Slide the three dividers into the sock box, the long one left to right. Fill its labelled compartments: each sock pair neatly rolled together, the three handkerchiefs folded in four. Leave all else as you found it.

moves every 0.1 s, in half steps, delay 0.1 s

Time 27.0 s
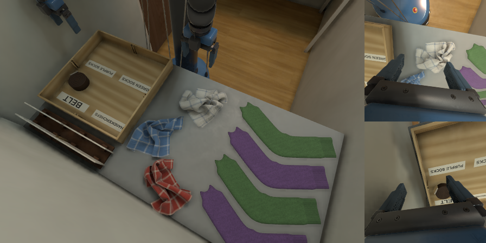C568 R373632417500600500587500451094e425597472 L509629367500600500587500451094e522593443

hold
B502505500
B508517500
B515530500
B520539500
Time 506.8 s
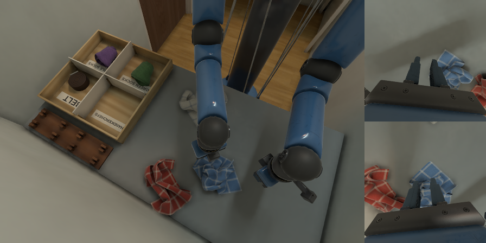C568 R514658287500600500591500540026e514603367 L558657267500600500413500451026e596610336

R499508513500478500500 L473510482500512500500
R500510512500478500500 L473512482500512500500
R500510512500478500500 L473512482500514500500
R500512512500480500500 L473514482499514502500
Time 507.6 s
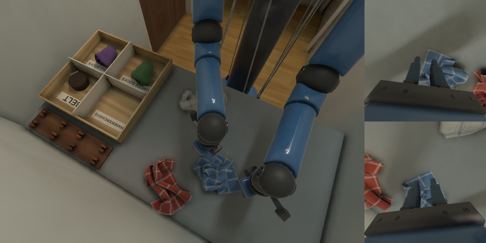C568 R514664292500600500573500568026e514605372 L546664259500600500405500470026e589606327

R500516507500480500500 L484518488499512502500
R500518507500478500500 L487518490498512499500
R500518504500478500500 L491518495498512499500
R501518503500480500500 L494518499500512500500
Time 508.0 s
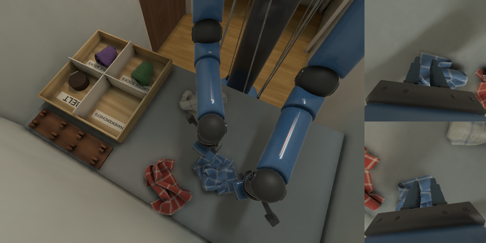C568 R514668293500600500561500579026e514605373 L543668257500600500402500479026e586605324

R500518500500488500500 L497518498
R500518500 L498518499
R500520500 L500520500
R500522500 L502522501
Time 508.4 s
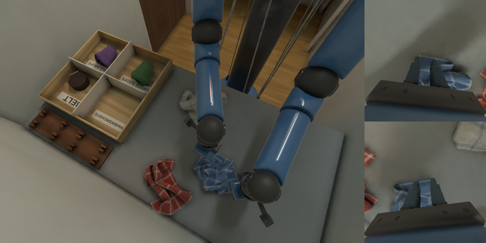C568 R514672293500600500557500582026e514605372 L543672257500600500402500482026e586604323

R499522502 L500522500
R500520500 L500520500
R502514501 L500512500
hold
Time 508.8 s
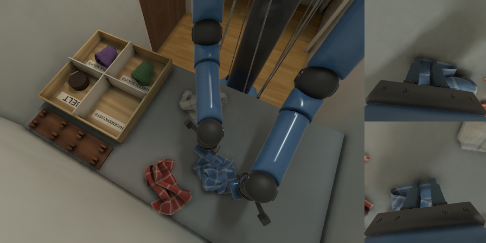C568 R514677293500600500557500582026e514605372 L543677256500600500402500482026e585604323

hold
hold
L501502503
R500502500 L501504503
R500504500 L500504500
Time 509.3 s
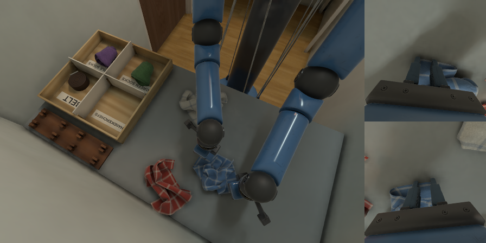C568 R514677293500600500557500582026e514605372 L543677257500600500402500482026e586604323

R500504500 L500504500
R498504499500500500494 L498504499500502500494
R498504496 L496506500
R496506495500500500490 L496506500500500500490
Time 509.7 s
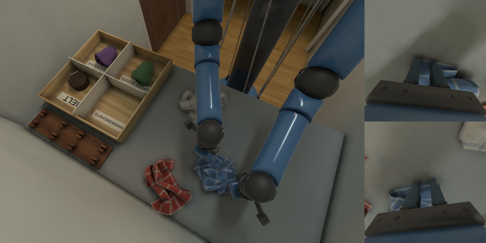C568 R514678293500600500557500582024e514605371 L543678256500600500402500483026e585603322

R496506495 L494506499
R494504494500500500492 L492506498500500500490
R493504492500500500492 L489506498500500500492
R495504493500500500495 L491506499500500500493
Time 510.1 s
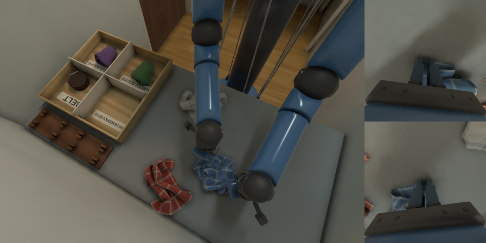C568 R513678291500600500557500582010e514604370 L541678256500600500402500482009e584603322

R498504496500500500495
R498504499500500500495 L498506499
R498504499502500501495
hold
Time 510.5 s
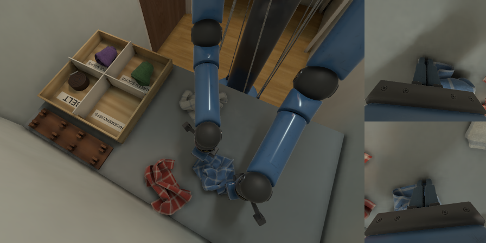C568 R513678291500600500556500583008e514604369 L540678256500600499402500482007e584602321

R500506500
hold
L500506500500500500495
hold
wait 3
